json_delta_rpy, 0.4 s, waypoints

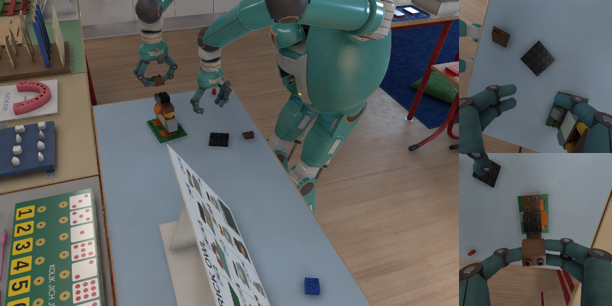R 569 -92 161, -1 0 -100, 100 2 -1, 26, tips 0 -24 129, 12 19 130, -12 19 130. L 438 28 102, 0 -1 -100, 97 24 0, 55, tips 0 37 134, 12 -35 136, -12 -36 136. Base. Camera 879 966 804, -37 -66 -65, -89 46 3

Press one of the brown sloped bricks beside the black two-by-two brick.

{"right": {"position": {"x": -1.1, "y": 0.2, "z": -31.2}, "rotation": {"roll": -0.2, "pitch": -0.7, "yaw": 0.0}, "grip": 0.09, "thumb": {"thumb_x": 0.0, "thumb_y": 16.8, "thumb_z": -8.5}, "index": {"index_x": 0.0, "index_y": -13.9, "index_z": -6.3}, "middle": {"middle_x": 0.0, "middle_y": -13.9, "middle_z": -6.4}}, "left": {"position": {"x": -0.2, "y": -0.2, "z": 0.0}, "thumb": {"thumb_x": 0.0, "thumb_y": 0.1, "thumb_z": 0.0}, "index": {"index_x": 0.0, "index_y": -0.7, "index_z": 0.0}, "middle": {"middle_x": 0.0, "middle_y": -0.3, "middle_z": -0.2}}}
